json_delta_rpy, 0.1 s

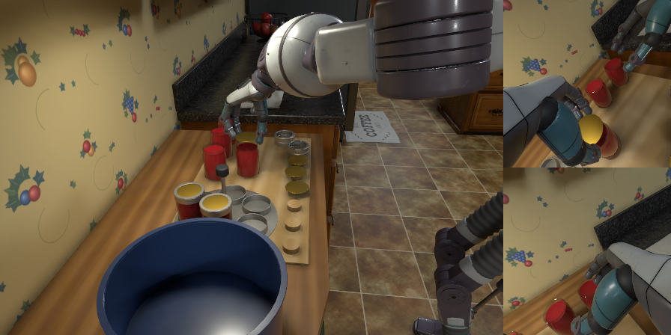R 783 83 148, 35 73 -58, 90 -43 0, 78, tips 21 9 153, 30 107 154, 6 107 154. L 699 260 135, 2 -1 -100, -98 19 -2, 58, tips 22 -17 153, 34 -96 155, 9 -96 155. Base. Camera 312 1083 551, 36 -79 -50, -92 -40 -4

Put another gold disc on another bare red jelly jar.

{"left": {"position": {"x": 0.2, "y": 0.7, "z": -5.1}, "grip": 0.47}}
